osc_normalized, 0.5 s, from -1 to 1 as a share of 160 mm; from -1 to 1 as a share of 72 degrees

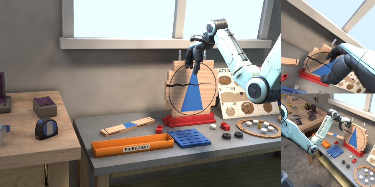R 645 -127 324, 12 -3 -99, 88 -46 12, 62, tips 19 16 148, 30 96 150, 8 96 150, -13 48 79. Base. Camera -282 992 638, 72 -62 -31, -64 -77 6

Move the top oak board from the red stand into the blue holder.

[0.344, -0.462, 0.312, 0.026, 0.111, 0.095, -0.07, 0.000, 0.000, 0.000, 0.000, 0.000, 0.000, 0.000, 0.000, 0.000, 0.000, 0.000, 0.000, 0.000, 0.000, 0.000]
